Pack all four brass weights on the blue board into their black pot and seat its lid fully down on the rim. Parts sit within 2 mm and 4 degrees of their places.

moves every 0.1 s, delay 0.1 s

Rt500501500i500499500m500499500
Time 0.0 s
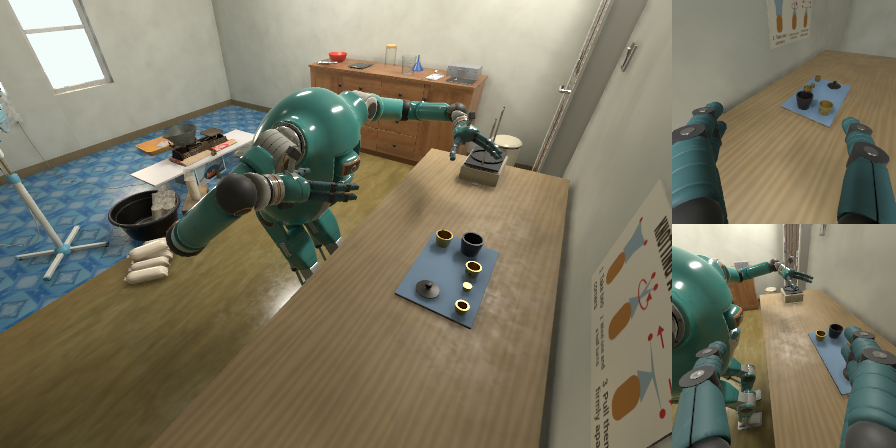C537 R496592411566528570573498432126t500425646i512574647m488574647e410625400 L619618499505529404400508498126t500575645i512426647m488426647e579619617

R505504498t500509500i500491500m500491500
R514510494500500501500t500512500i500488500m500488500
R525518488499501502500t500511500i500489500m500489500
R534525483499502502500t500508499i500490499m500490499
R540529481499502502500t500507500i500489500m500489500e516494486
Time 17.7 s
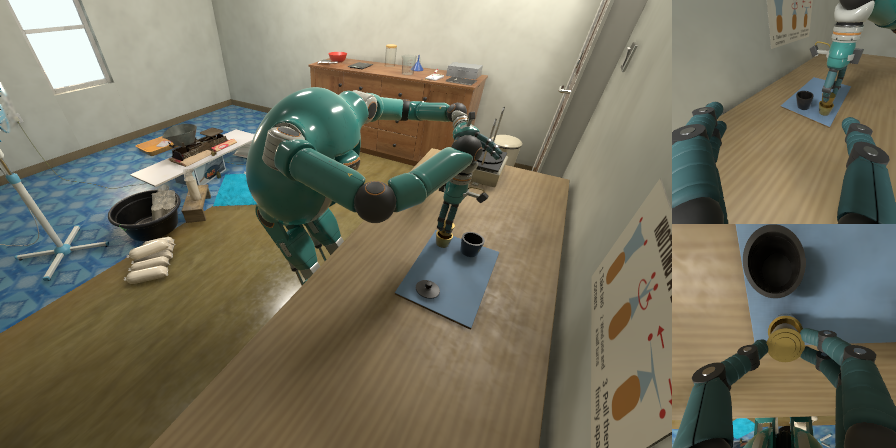C537 R584646441500600500447500415033t500475645i512525647m488525647e523600400 L619618499505529404400508498126t500575645i512426647m488426647e579619617

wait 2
R500507500
R499515500
R499515500
R500510500
hold
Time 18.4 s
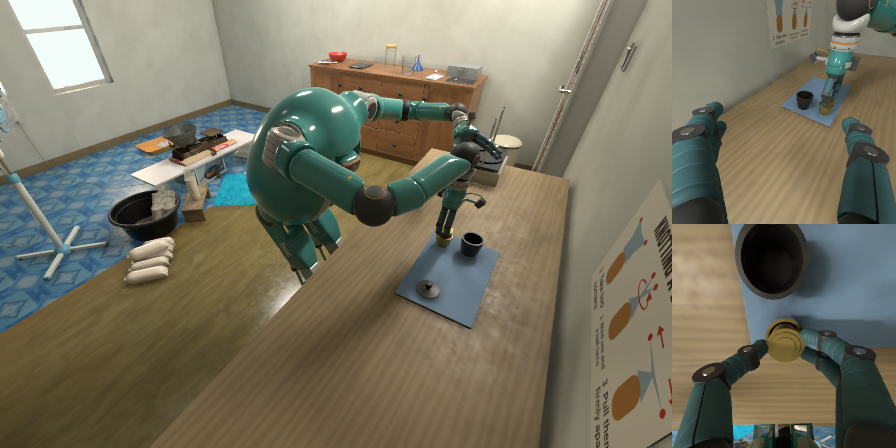C537 R584651441500600500447500415033t500475645i512525647m488525647e522602400 L619618499505529404400508498126t500575645i512426647m488426647e579619617

R499501500
hold
hold
R500500500t500511497i500491498m500490498
Rt500504499i500497499m500497499
Rt500499500i500501500m500501500
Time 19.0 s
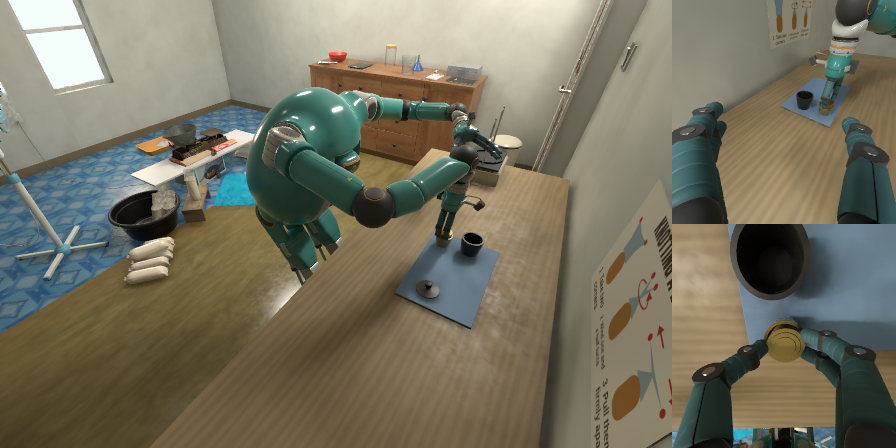C537 R584653441500600500447500415034t500475645i512525647m488525647e522603399 L619618499505529404400508498126t500575645i512426647m488426647e579619617

Rt500498500i500502500m500502500
Rt500497500i500503500m500503500
Rt500495500i500505500m500505500
Rt500490500i500509500m500510500
R500500500m500508500
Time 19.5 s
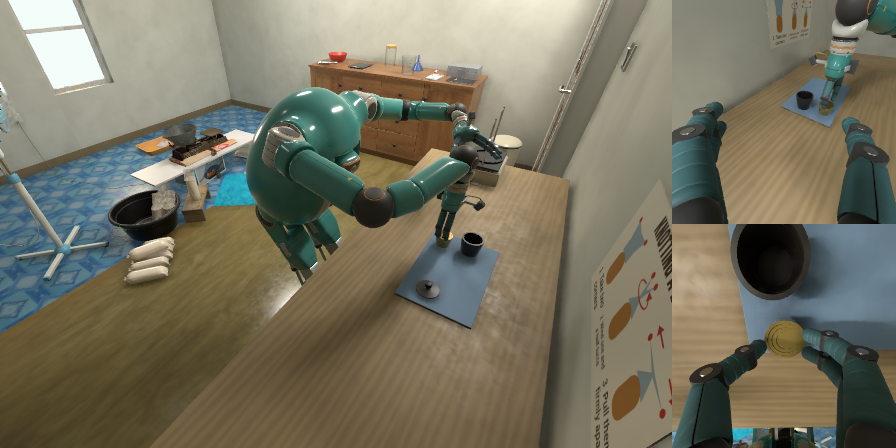C537 R584652441500600500447500415041t500471645i512529647m488528647e522603399 L619618499505529404400508498126t500575645i512426647m488426647e579619617

hold
hold
hold
R500504500
R500508499
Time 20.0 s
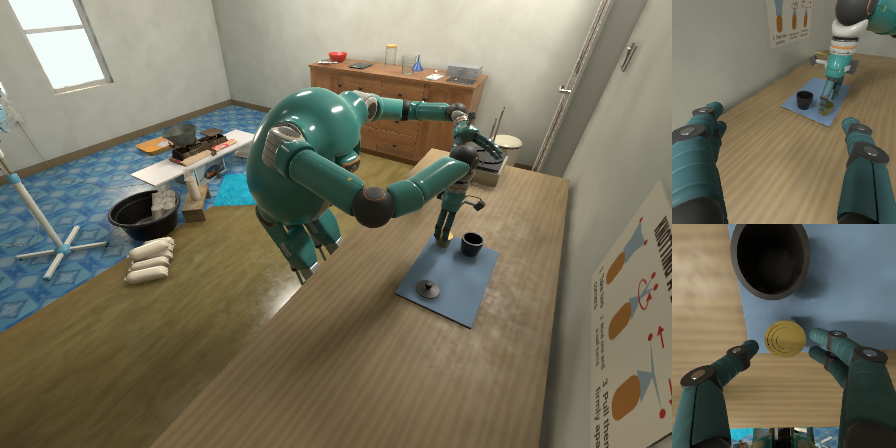C537 R584652441500600500447500415056t500463645i512536647m488536647e522603399 L619618499505529404400508498126t500575645i512426647m488426647e579619617

R500508499
R500505499
hold
R500501500
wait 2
Rt500504500i500496500m500496500
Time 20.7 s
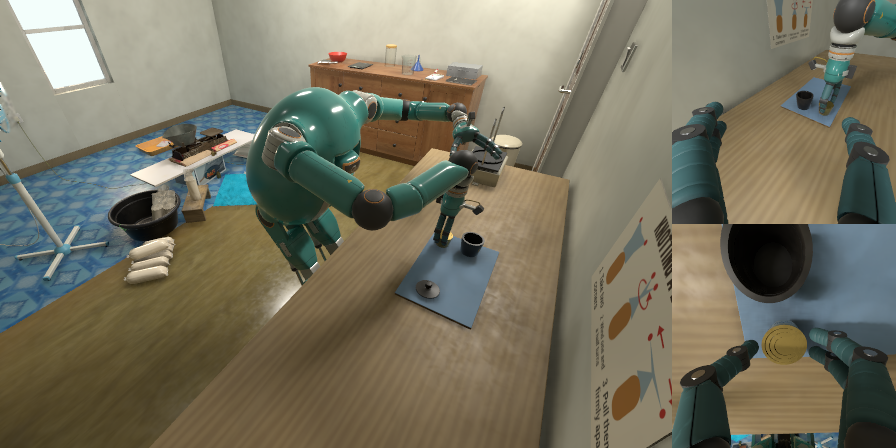C537 R584656440500600500447500415056t500463645i512536647m488536647e521605399 L619618499505529404400508498126t500575645i512426647m488426647e579619617

Rt500505500i500495500m500495500
Rt500505500i500495500m500495500
Rt500505500i500495500m500495500
Rt500505500i500495500m500495500
Rt500501500i500495500m500495500
Rt500501500i500499500m500499500
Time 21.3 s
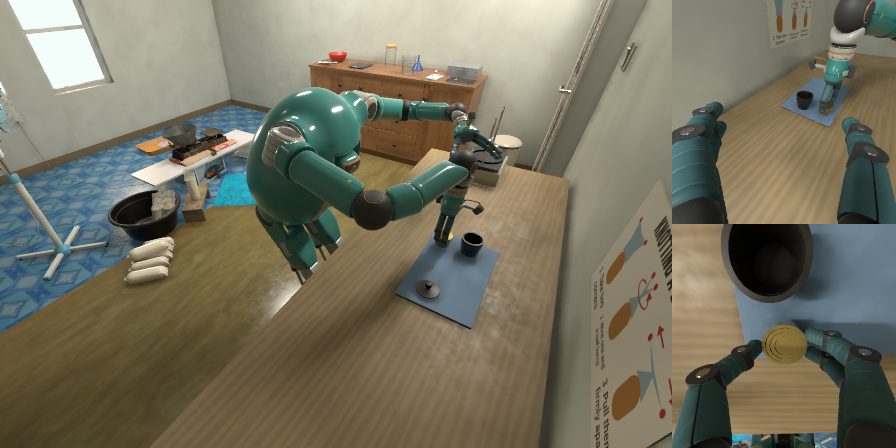C537 R584656440500600500447500415045t500468646i512530647m488530647e521605399 L619618499505529404400508498126t500575645i512426647m488426647e579619617

Rt500509497i500494498m500493498
Rt500518495i500488497m500488497
Rt500524492i500483495m500483495
R500497500t500522493
R500487500t500522493i500483495m500483495
R501474500
R502462500
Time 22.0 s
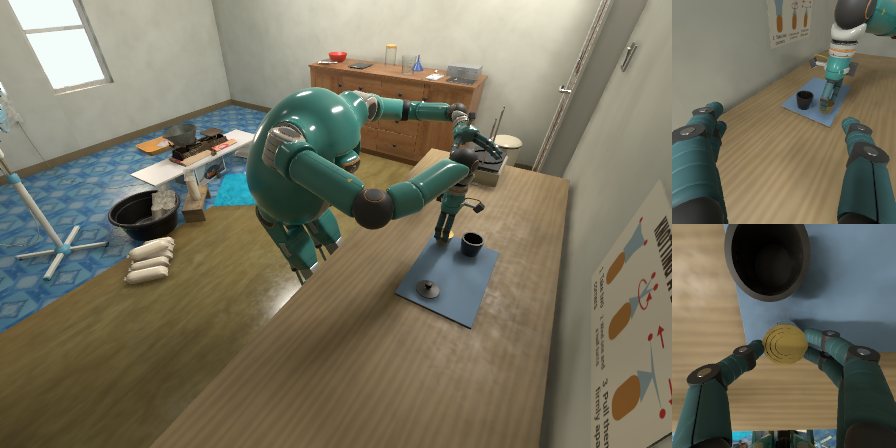C537 R584652440500600500447500415041t500470645i512529646m488528646e522604399 L619618499505529404400508498126t500575645i512426647m488426647e579619617

R505457498e504468502
R522468489e510470509
R538485481
R539499481
R531502485
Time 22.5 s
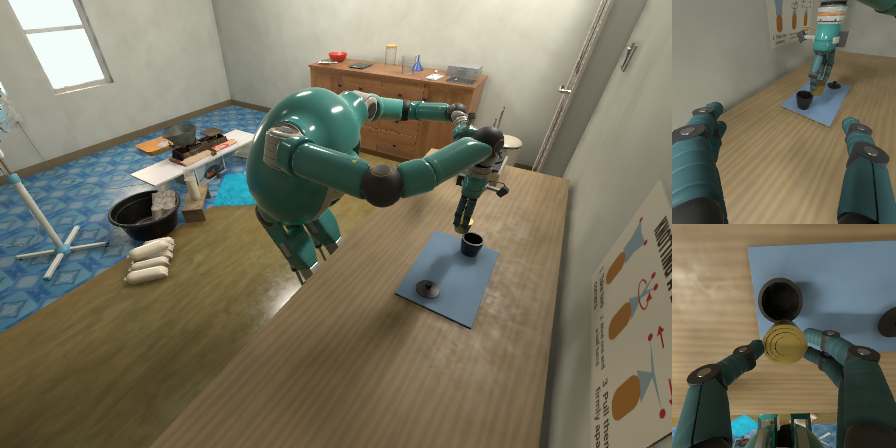C537 R595638435499600501447500415041t500470645i512529646m488528646e527592404 L619618499505529404400508498126t500575645i512426647m488426647e579619617

R518506491
R506507497
hold
hold
R500499500
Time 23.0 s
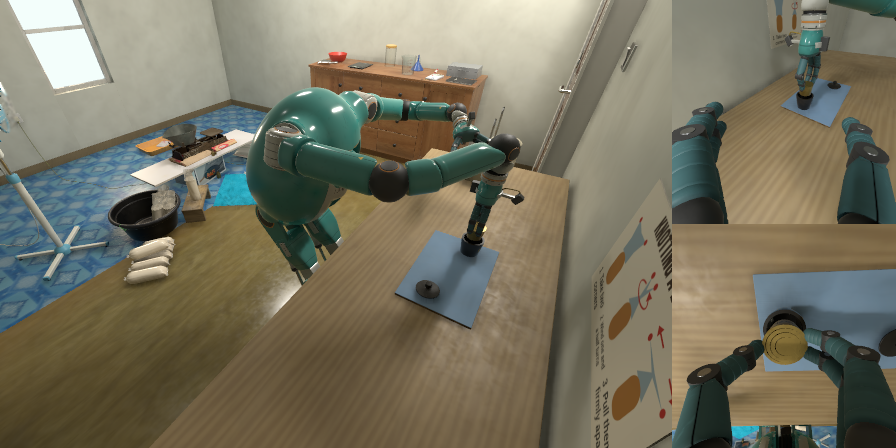C537 R602641431500600500447500415041t500470645i512529646m488528646e531592409 L619618499505529404400508498126t500575645i512426647m488426647e579619617

hold
hold
hold
R500504500
R500510500
R500513500
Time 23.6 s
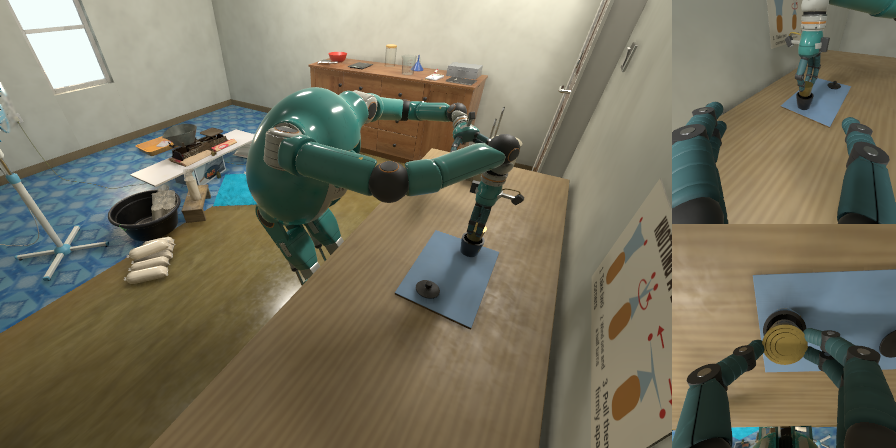C537 R602642431500600500447500415041t500470645i512529646m488528646e531593409 L619618499505529404400508498126t500575645i512426647m488426647e579619617

R500512500
R499509501
R500506501
hold
hold
